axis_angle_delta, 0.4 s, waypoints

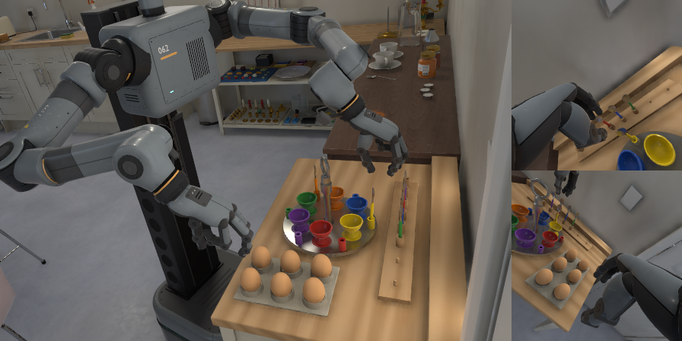R 521 -378 166, 0 0 -100, 94 34 0, 67, tips 16 5 123, 27 88 125, 6 89 125, -13 40 66. L 687 -17 167, 3 1 -100, -97 -25 -3, 26, tips 16 -25 123, 25 -67 125, 6 -68 124, -13 -40 67. Base. Camera 971 -782 655, -56 66 -50, 81 57 -14

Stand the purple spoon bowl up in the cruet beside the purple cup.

right position: 0.0 0.0 0.0; gripper: 6.7; thumb: 0.0 0.0 0.0; index: 0.0 0.0 0.0; middle: 0.0 0.0 0.0; ring: 0.0 0.0 -0.1
left position: 2.4 6.8 0.0; rotation: -0.39 0.91 -0.16 1.6; gripper: 2.6; thumb: 0.0 0.0 0.0; index: 0.0 0.0 0.0; middle: 0.0 0.0 0.0; ring: 0.0 0.0 0.0
base: 0.0 0.0 0.0
